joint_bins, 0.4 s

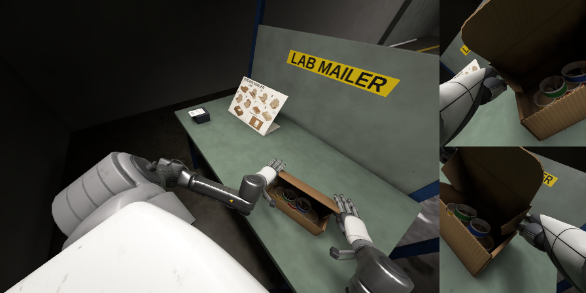R joints 27 52 -70 116 -16 -49 80, 562 -147 928, 32 12 -94, 88 32 34, 40, tips 30 103 103, 29 154 105, 5 165 110, -19 157 105. L joints 19 38 -62 116 -22 -72 81, 556 137 928, 35 -2 -94, -94 -1 -35, 41, tips 30 -103 103, 29 -155 104, 5 -166 110, -19 -156 106. Torso joints 866. Base. Camera 113 56 1566, 51 48 -72, 69 -73 0

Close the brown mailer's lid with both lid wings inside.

155 153 104 123 164 180 101 101 128 129 127 128 128 128 128 128 128 128 128 128 132 135 133 130 146 131 123 99 128 127 126 128 129 128 128 128 128 128 128 128 129 128 128 128
